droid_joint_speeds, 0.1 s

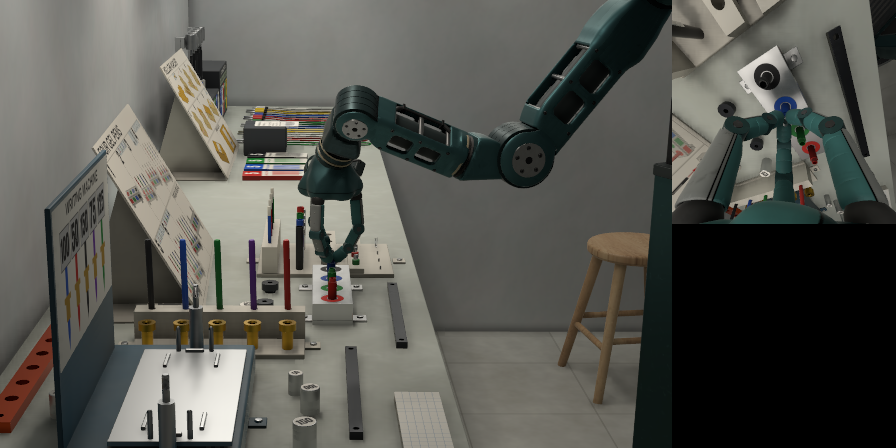R joints -74 31 82 -37 -95 -120, 278 449 76, 0 0 -100, -100 -8 0, 2, tips 0 -9 152, 10 6 152, -7 4 151. Torso joints 676. Base. Camera -1227 1226 564, 86 -45 -25, -46 -89 1

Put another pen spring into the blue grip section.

[-0.02, -0.02, 0.09, -0.01, -0.06, -0.02, 1.00, 0.000, 0.000, 0.000, 0.000, 0.000, 0.000, 0.000, 0.000, 0.000, 0.000, 0.000, 0.000, 0.00]
